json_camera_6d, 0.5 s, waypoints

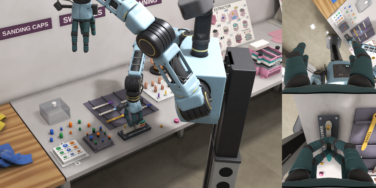R -36 137 1817, 0 84 55, -57 -45 69, 0, tips 19 -6 131, 19 5 131, -19 5 131, -19 -6 131. L -190 -183 1264, -3 84 55, 8 -54 84, 112, tips 19 66 131, 19 -66 131, -19 -66 131, -19 66 131. Base. Camera 1168, 3 -84 -55
{"right": {"position": [-0.036, 0.137, 1.817], "rotation": [-0.820, 0.311, -0.480, -0.572, -0.451, 0.686], "gripper": 0.000, "thumb": [0.019, -0.006, 0.131], "index": [0.019, 0.005, 0.131], "middle": [-0.019, 0.005, 0.131], "ring": [-0.019, -0.006, 0.131]}, "left": {"position": [-0.190, -0.183, 1.264], "rotation": [-0.996, -0.066, 0.053, 0.080, -0.543, 0.836], "gripper": 0.112, "thumb": [0.019, 0.066, 0.131], "index": [0.019, -0.066, 0.131], "middle": [-0.019, -0.066, 0.131], "ring": [-0.019, 0.066, 0.131]}, "base": [0.000, 0.000, 0.000]}

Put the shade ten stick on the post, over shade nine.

{"right": {"position": [-0.036, 0.138, 1.817], "rotation": [-0.819, 0.296, -0.492, -0.574, -0.459, 0.678], "gripper": 0.000, "thumb": [0.019, -0.008, 0.128], "index": [0.019, 0.003, 0.125], "middle": [-0.019, 0.003, 0.125], "ring": [-0.019, -0.003, 0.125]}, "left": {"position": [-0.190, -0.183, 1.264], "rotation": [-0.996, -0.067, 0.052, 0.080, -0.544, 0.835], "gripper": 0.112, "thumb": [0.019, 0.066, 0.131], "index": [0.019, -0.066, 0.131], "middle": [-0.019, -0.066, 0.131], "ring": [-0.019, 0.066, 0.131]}, "base": [0.000, 0.000, 0.000]}
